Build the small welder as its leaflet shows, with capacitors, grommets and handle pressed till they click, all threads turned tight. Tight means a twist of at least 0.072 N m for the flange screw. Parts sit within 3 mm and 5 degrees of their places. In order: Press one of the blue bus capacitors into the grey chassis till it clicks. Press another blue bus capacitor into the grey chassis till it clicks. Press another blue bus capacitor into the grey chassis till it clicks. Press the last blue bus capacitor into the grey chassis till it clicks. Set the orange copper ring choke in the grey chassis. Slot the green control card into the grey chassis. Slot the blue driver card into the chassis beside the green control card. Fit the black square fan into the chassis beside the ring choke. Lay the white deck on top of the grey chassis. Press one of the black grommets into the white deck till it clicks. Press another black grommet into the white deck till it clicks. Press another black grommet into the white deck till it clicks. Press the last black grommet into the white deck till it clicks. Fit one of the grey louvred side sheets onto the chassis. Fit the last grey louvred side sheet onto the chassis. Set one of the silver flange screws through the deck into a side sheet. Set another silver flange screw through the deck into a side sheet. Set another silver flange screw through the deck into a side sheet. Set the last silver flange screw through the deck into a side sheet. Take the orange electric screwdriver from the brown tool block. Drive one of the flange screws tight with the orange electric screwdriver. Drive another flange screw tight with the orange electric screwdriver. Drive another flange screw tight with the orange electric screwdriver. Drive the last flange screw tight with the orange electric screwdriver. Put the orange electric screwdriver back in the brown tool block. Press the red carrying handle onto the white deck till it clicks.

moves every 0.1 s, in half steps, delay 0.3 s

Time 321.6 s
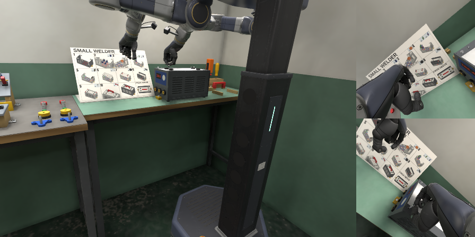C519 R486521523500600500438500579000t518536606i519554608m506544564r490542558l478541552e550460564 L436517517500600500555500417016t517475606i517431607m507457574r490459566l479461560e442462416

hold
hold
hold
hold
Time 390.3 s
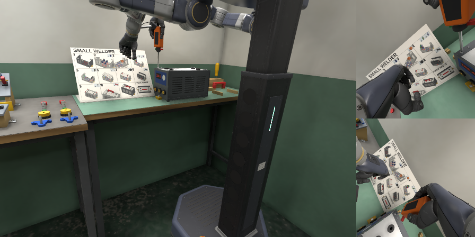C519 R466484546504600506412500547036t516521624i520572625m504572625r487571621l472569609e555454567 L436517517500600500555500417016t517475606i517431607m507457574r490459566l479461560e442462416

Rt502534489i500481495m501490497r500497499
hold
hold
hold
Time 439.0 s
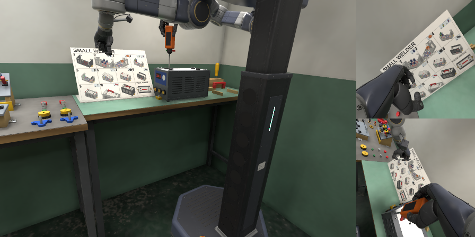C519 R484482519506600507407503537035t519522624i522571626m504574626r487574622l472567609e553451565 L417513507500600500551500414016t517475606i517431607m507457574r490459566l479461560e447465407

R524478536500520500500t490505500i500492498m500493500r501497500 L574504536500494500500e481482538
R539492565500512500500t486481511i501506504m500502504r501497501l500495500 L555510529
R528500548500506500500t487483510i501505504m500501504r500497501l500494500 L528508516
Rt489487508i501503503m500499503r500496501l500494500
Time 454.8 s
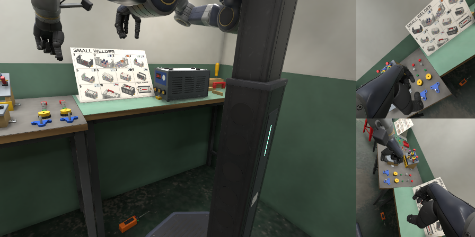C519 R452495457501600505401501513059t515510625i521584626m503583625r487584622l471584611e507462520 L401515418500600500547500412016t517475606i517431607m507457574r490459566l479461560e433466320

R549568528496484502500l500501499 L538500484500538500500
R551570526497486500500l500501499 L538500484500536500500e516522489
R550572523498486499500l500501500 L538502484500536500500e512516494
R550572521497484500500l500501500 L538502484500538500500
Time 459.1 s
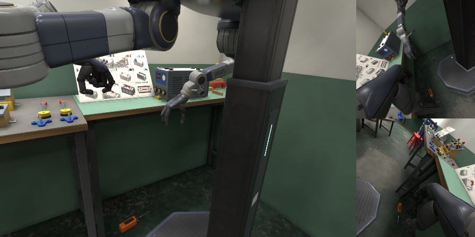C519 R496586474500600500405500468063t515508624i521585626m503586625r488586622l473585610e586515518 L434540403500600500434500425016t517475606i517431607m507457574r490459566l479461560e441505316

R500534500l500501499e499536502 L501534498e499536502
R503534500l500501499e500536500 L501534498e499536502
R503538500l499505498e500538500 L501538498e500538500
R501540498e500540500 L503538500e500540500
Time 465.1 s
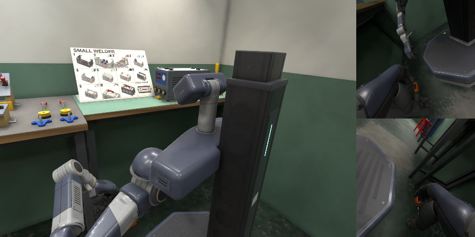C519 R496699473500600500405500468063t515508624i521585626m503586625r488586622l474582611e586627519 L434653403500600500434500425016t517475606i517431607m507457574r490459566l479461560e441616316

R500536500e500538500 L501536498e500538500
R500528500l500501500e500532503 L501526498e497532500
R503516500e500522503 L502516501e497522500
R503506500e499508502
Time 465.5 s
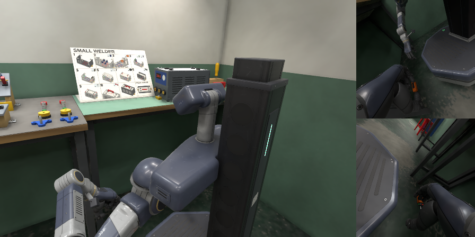C519 R496707474500600500405500468063t515508624i521585626m503586625r488586622l473584611e586636518 L434661403500600500434500425016t517475606i517431607m507457574r490459566l479461560e441625316

R500502500l500502499e500502500
Rl499502499e498502499 L501500498
hold
Rl500501500
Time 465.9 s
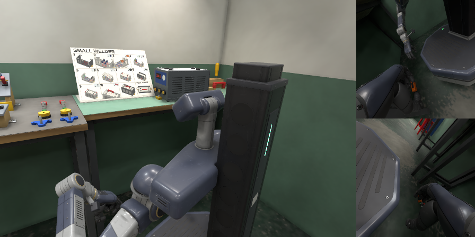C519 R496709473500600500405500468063t515508624i521585626m503586625r488586622l473584611e586638519 L434663403500600500434500425016t517475606i517431607m507457574r490459566l479461560e440628316

R497502500l499505498
R484508505500508500500
R467514507500516500500l500502499
R446522511500526500500
R433530514500532500500l500501500
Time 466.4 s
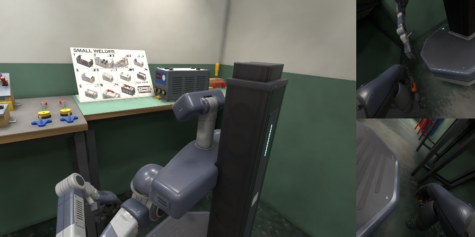C519 R495710474500600500405500469063t515508624i521585626m503586625r488586622l473584611e586641518 L434663403500600500434500425016t517475606i517431607m507457574r490459566l479461560e440628316

R428532515502534501500l498505498
R427530517502534501500
R427530517502536501500l499502499
R427530517502536501500l500501499
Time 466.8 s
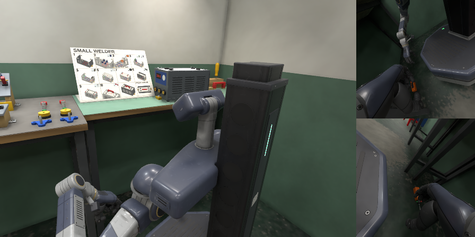C519 R482715476500600499401500489063t515508624i521585626m503586625r488586622l474583611e578660511 L434663403500600500434500425016t517475606i517431607m507457574r490459566l479461560e440628316

R427530517502534501500l500501499
R427530517502534501500l499505498
R427530517502536501500
R428532518502536501500e430534454
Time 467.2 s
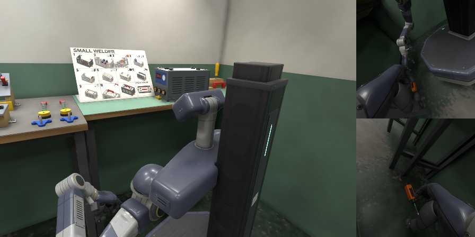C519 R466722480500600500401500516063t515508624i521585626m503586625r488586622l474582611e565677499 L434663403500600500434500425016t517475606i517431607m507457574r490459566l479461560e440628316

R431534518502534501500e424516477
R428532518502534501500l500501500e418500498
R427532517503534502500e411488507
R427534517502534504500e410480509
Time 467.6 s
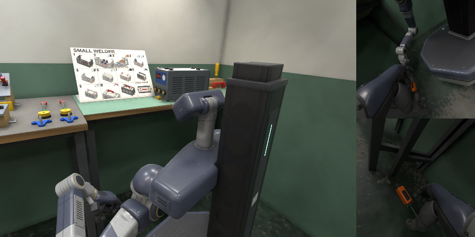C519 R450730484501600499409501542063t515508624i521585626m503586625r488586622l473584611e548684490 L434663403500600500434500425016t517475606i517431607m507457574r490459566l479461560e440628316

R433540514502530504500l500502499
R445544513502524504500
R460546510500516503500
R475548506500510503500l500501500
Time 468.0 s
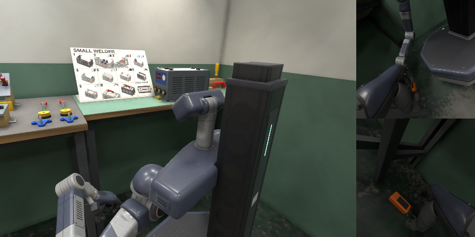C519 R435738488501600500423501564063t515508624i521585626m503586625r488586622l473585611e529681491 L434663403500600500434500425016t517475606i517431607m507457574r490459566l479461560e440628316

R490548503l498505498
R497546500
R498540499l499502499
R497532500l500501499
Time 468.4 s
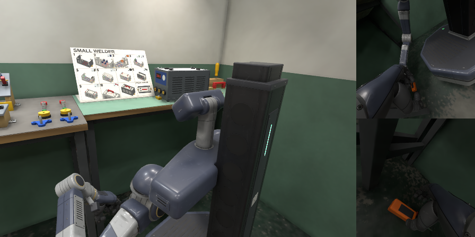C519 R428750489501600500431500572063t515508624i521585626m503586625r488586622l474583611e520679488 L434663403500600500434500425016t517475606i517431607m507457574r490459566l479461560e440628316

R499520502l500501499
R502510501l499505498
R501504498
hold
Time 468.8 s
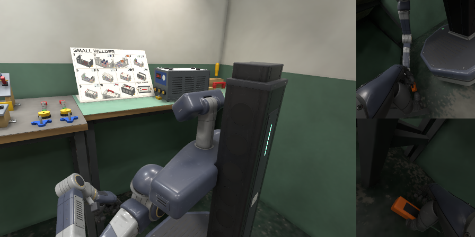C519 R427758489500600500431500572063t515508624i521585626m503586625r488586622l474582611e518679486 L434663403500600500434500425016t517475606i517431607m507457574r490459566l479461560e440628316

hold
Rl500501500
hold
hold
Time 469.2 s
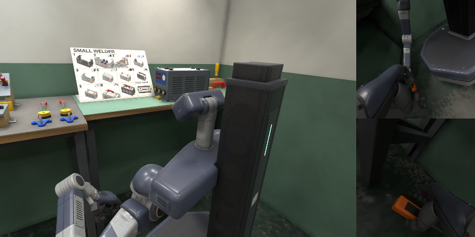C519 R428759489500600500431500572063t515508624i521585626m503586625r488586622l473584611e518679485 L434663403500600500434500425016t517475606i517431607m507457574r490459566l479461560e440628316

R502520504l499502499
R504540508500502500500
R504542508
R502536507l500501499
R500530503l499505498
R500522500
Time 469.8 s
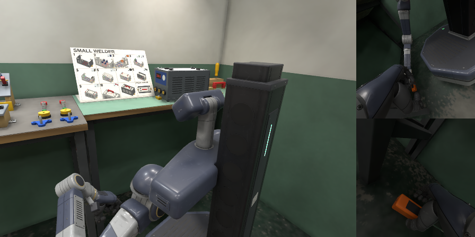C519 R428766490500600500431500573063t515508624i521585626m503586625r488586622l473583611e515678483 L434663403500600500434500425016t517475606i517431607m507457574r490459566l479461560e440628316

R500510500
hold
Rl500501499
Rt500504500i500498500m501496500r500496500l499503499
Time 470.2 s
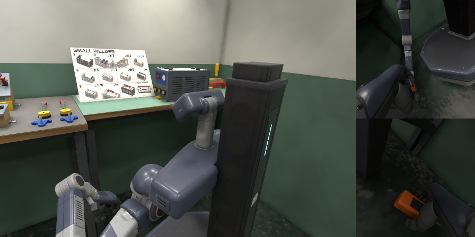C519 R428771491500600500432500573063t515508624i521585626m503586625r488586622l473584611e512677481 L434663403500600500434500425016t517475606i517431607m507457574r490459566l479461560e440628316

Rt500505500i500497500m501495500r500495500l499502498
Rt500505500m500495500r500495500
Rt500505500i500496500m500495500r500495500
Rt500504500i500496500m500495500r500495500l500497499
Rt500504500i500496500m500495500r500495500l500494500
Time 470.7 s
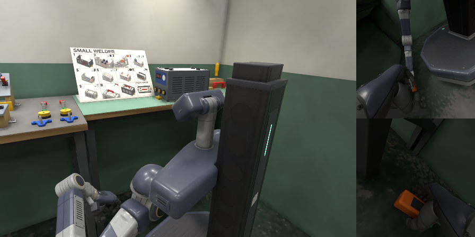C519 R428771491500600500432500573056t515512624i521583626m504582625r488582622l473584610e512677481 L434663403500600500434500425016t517475606i517431607m507457574r490459566l479461560e440628316

Rt500504500i500494500m500495500r500495500l500494500
Rt500504500i500494500m500495500r500495500l500494500
Rt500499500i500494500m500495500r500495500l500494500
Ri500493500m500495500r500495500l500494500
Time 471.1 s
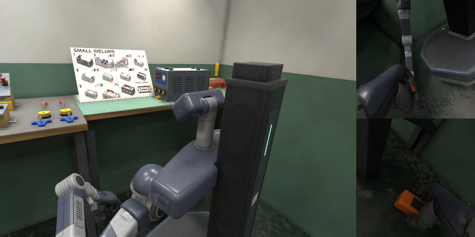C519 R428771491500600500432500573046t515516624i521579626m504576625r488576622l473580609e512677481 L434663403500600500434500425016t517475606i517431607m507457574r490459566l479461560e440628316

Ri500493500m500499500r500495500l500494500
Ri500496500r500500499l500495500
Rt501514498i500493498m500497499r500498499l500495500
Rt502528494i499488496m500493498r500497499
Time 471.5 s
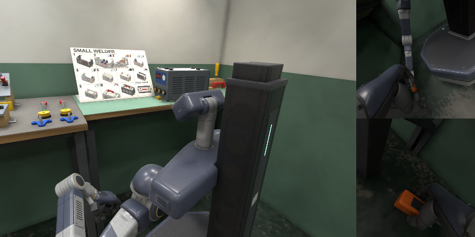C519 R428771491500600500432500573041t515516624i521571626m504571626r488571622l472573609e512677481 L434663403500600500434500425016t517475606i517431607m507457574r490459566l479461560e440628316

Rt503537489i499483494m500491497
hold
Rt502535489i499480494m500490497r500496499l501498500
R502490501
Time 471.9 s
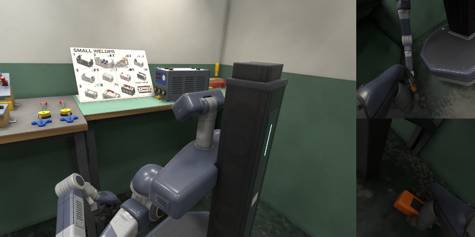C519 R428771491500600500431500573037t515518624i521569626m504570625r488569621l472569609e512677481 L434663403500600500434500425016t517475606i517431607m507457574r490459566l479461560e440628316

R502482501
R498472499m501490497r501496499e514500518
R498464499e514500521
R500456500
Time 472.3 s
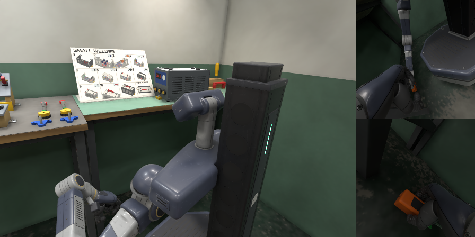C519 R428770491500600500432500573036t516519624i520570625m503570625r487569621l472568609e514678482 L434663403500600500434500425016t517475606i517431607m507457574r490459566l479461560e440628316

R500454500
R500460500
R500466500t500534489
R500476500
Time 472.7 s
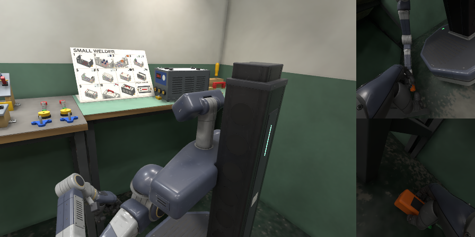C519 R428762491500600500432500573036t516519624i520570626m504569625r488569621l472568609e518678486 L434663403500600500434500425016t517475606i517431607m507457574r490459566l479461560e440628316

R500486500
R500492500
hold
hold
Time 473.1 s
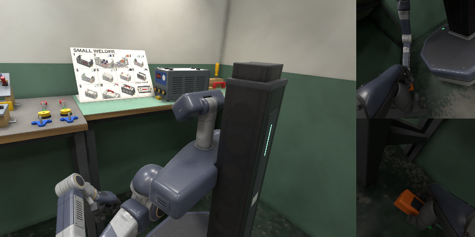C519 R428757491500600500432500573036t516519624i520570625m504569625r488569621l472568609e520679487 L434663403500600500434500425016t517475606i517431607m507457574r490459566l479461560e440628316

hold
Rt499534489
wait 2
R505484486
R510468467
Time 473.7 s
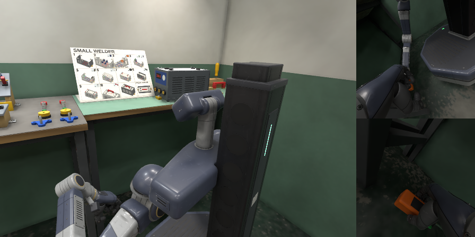C519 R428756491500600500432500573036t516519624i520570625m504569625r488569621l472568609e520679487 L434663403500600500434500425016t517475606i517431607m507457574r490459566l479461560e440628316

R516452449
R521440436
R522436431e514508495
R524438430e506504495
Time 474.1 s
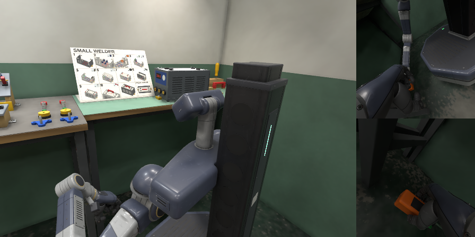C519 R430752486500600500432500573036t516519624i520570625m504570625r488569621l472568609e523681486 L434663403500600500434500425016t517475606i517431607m507457574r490459566l479461560e440628316

R526442427t498534489i501480494l500498500e501504488
R527446422e495504484
R526454419500498500500e489502481
R527462415e485502481
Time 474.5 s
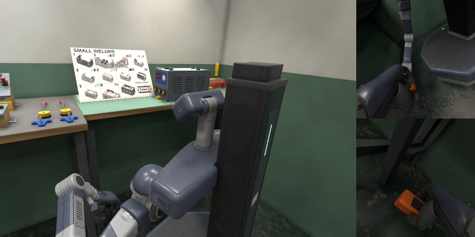C519 R435738471500600500432500573036t516519624i520570625m504569625r488569621l472568609e525682484 L434663403500600500434500425016t517475606i517431607m507457574r490459566l479461560e440628316

R529468414e478500476
R530474412e475498473
R530478412e472496471
R530482415498498499500e469494468
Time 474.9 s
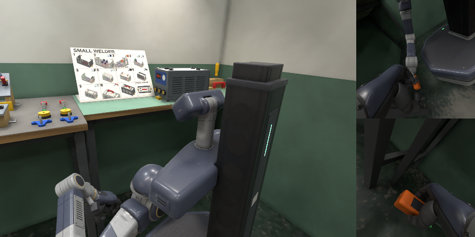C519 R441729452499600500431499572036t515518624i522569626m504569625r488569621l472568609e522683480 L434663403500600500434500425016t517475606i517431607m507457574r490459566l479461560e440628316

R524486430
R515488451
R508492476
R503496492
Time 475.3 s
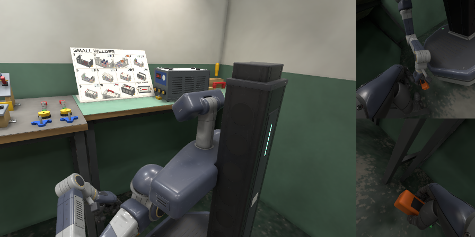C519 R447725433500600500430500572036t515518624i522569626m504569625r488569621l472568609e516682473 L434663403500600500434500425016t517475606i517431607m507457574r490459566l479461560e440628316

hold
hold
hold
hold
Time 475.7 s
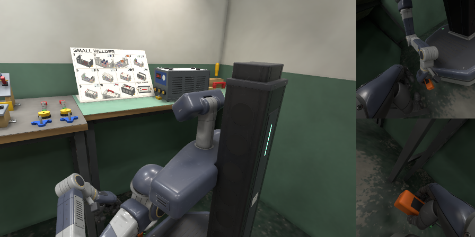C519 R449724428500600500430500572036t515518624i522569626m504569625r488569621l472568609e515682471 L434663403500600500434500425016t517475606i517431607m507457574r490459566l479461560e440628316

hold
R500498503
Ri498481495l501497499
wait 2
R500496500
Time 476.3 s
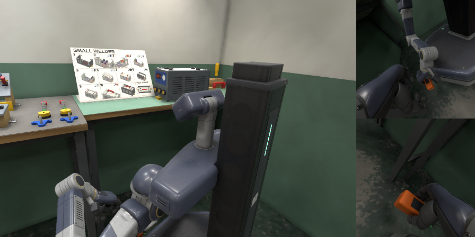C519 R449724429500600500430500572036t515518624i522569626m504569625r488569621l472568609e515682472 L434663403500600500434500425016t517475606i517431607m507457574r490459566l479461560e440628316

R500490500 L500494500
R500484500e496486499 L500486500e500488500
R500478500e497476500 L503478500e500478500
R500472500e498470499 L503474500e500472500
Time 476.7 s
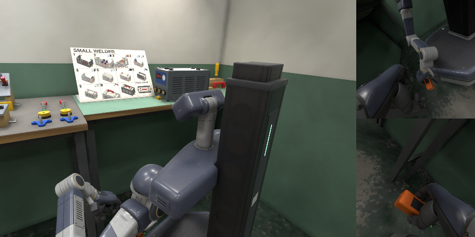C519 R449724429500600500430500572036t515518624i521569626m504569625r488569621l472568609e515682472 L434663403500600500434500425016t517475606i517431607m507457574r490459566l479461560e440628316

R500466500e498468499 L502470501e500470500
R501460498e498462499 L500462500e500464500
R503456500e497458500 L500456500e500460500
R502450501e497458500 L503450500e499456502
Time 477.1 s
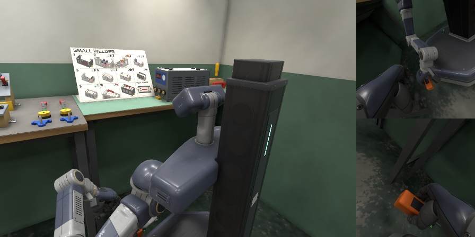C519 R449718429500600500430500572036t515518624i521569626m504569625r488569621l472568609e515676472 L434657403500600500434500425016t517475606i517431607m507457574r490459566l479461560e440622316

R499446502e496458499 L503448500e497456500
R500450500e496458499 L503454500e499458502
R503456500e498458499 L500460500e500460500
R502456501e498458499 L500458500e500460500
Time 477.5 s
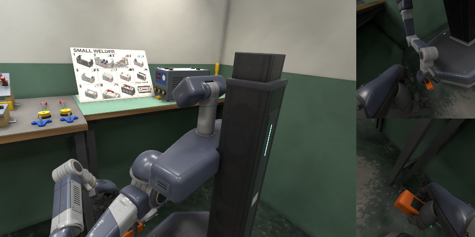C519 R449708429500600500430500572036t515518624i521569626m504569625r488569621l472568609e514666472 L434646403500600500434500425016t517475606i517431607m507457574r490459566l479461560e440612316

R500456500e498458499 L502456501e500460500
R500456500e498458499 L503458500e500460500
R500456500e498458499 L503458500e500460500
R502458501e498458499 L503460500e500460500
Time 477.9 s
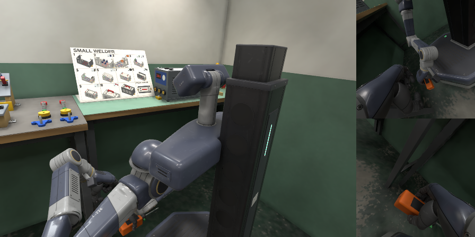C519 R449697429500600500430500572036t515518624i521569626m504569625r488569621l472568609e514657472 L434636403500600500434500424016t517475606i517431607m507457574r490459566l479461560e440603316

R503458500e498458499 L502458501e500460500
R503456500e498458499 L500456500e500458500
R500456500e498458499 L500458500e500458500
R500458500t500534489i500481494r500495499l500498500e498458499 L503460500e500460500
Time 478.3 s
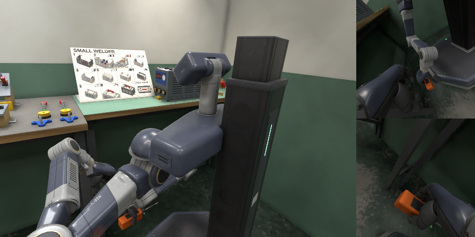C519 R449689429500600500430500572036t515518624i521569626m504569625r488569621l472568609e515648472 L434628403500600500434500425016t517475606i517431607m507457574r490459566l479461560e440594316

R502456501e497458500 L503458500e500460500
R503456500e497458500 L503458500e500460500
R500456500e498458499 L502460501e500460500
R500454500e498458499 L502456501e500458500
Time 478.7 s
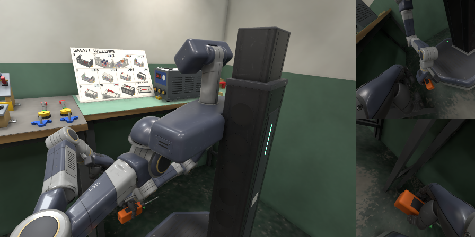C519 R449680429500600500430500572036t515518624i521569626m504569625r488569621l472568609e515639472 L434619403500600500434500425016t517475606i517431607m507457574r490459566l479461560e440584316

R502456501e498458499 L503456500e500460500
R503458500e498458499 L503460500e500460500
R503456500e498458499 L503458500e500460500
R500456500e498458499 L500458500e500460500
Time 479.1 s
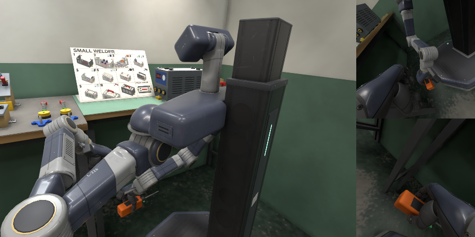C519 R449671429500600500430500572036t515518624i521569626m504569625r487569621l472568609e515629472 L434609403500600500434500425016t517475606i517431607m507457574r490459566l479461560e440575316

R500456500e497458500 L502456501e500458500
R502458501e497458500 L503458500e500460500
R502456501e497458500 L503458500e500460500
R503456500e498460499 L503460500e500460500
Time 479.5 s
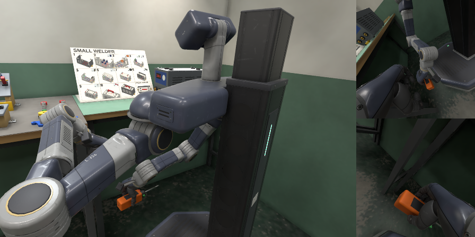C519 R449662429500600500430500572036t515518624i521569626m504569625r487569621l472568609e514620472 L434600403500600500434500424016t517475606i517431607m507457574r490459566l479461560e440566316

R501456498e498460499 L502460501e500460500
R500456500e498460499 L502458501e500460500
R502456501e498458499 L503458500e500462500
R502458501e498458499 L503460500e500462500
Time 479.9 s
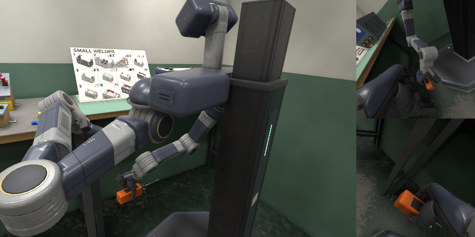C519 R449653429500600500430500572036t515518624i521569626m504569625r487569621l472568609e514611472 L434591403500600500434500425016t517475606i517431607m507457574r490459566l479461560e440557316

R503458500e497458500 L503458500e500460500
R503460500e498460499 L503460500e500460500
R502458501e498460499 L503460500e500460500
R502456501e498460499 L502458501e499460502
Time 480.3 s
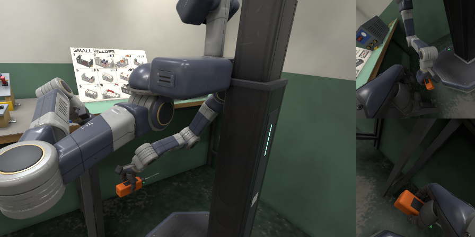C519 R449644429500600500430500572036t515518624i521569626m504569625r487569621l472568609e514602472 L434582403500600500434500425016t517475606i517431607m507457574r490459566l479461560e440548316

R500456500e497458500 L502458501e499460502
R501456498e496458499 L503458500e500460500
R503458500e498460499 L503460500e500462500
R502462501e500460500 L503462500e500464500
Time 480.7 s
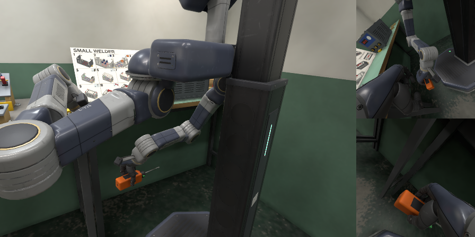C519 R449635429500600500430500572036t515518624i521569626m504569625r487569621l472568609e515593472 L434573403500600500434500425016t517475606i517431607m507457574r490459566l479461560e440539316

R502468501e500460500 L503468500e503464500
R503474500e501466498 L503476500e503470500
R503480500e500478497 L503482500e500482500
R502486501e498490499 L502488501e500490500
